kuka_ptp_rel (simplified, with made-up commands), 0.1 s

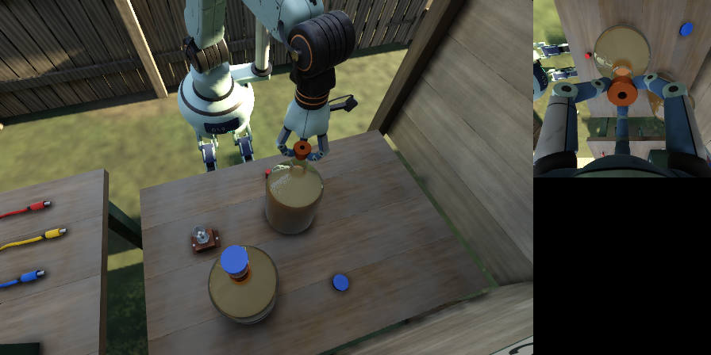R joints -21 14 77 -3 78 48, 473 170 1034, 0 1 -100, 89 -46 -1, 33, tips 0 -25 144, 22 11 144, -20 13 143. Torso joints 148. Base. Camera 803 4 1497, -51 13 -85, 24 97 0

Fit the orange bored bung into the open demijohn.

PTP_REL {A1 0.05, A2 0.11, A3 0.85, A4 0.00, A5 -0.96, A6 0.00}
GRIP(18.1)
